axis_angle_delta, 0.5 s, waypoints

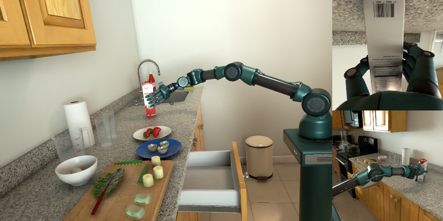R 957 -169 1030, 89 31 -35, -33 94 0, 60, tips 0 -44 144, 35 35 147, 12 34 147, -12 34 147, -35 34 146. Camera 518 1319 1346, 21 -94 -25, -97 -19 -12

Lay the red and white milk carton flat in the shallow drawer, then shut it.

position: -2.4 -0.8 5.8; rotation: -0.36 -0.93 0.04 0.4; gripper: 4.5; thumb: 0.0 2.9 -0.6; index: 0.0 -1.3 -0.2; middle: 0.0 -1.5 -0.3; ring: 0.0 -1.4 -0.2; little: 0.0 -1.2 -0.2
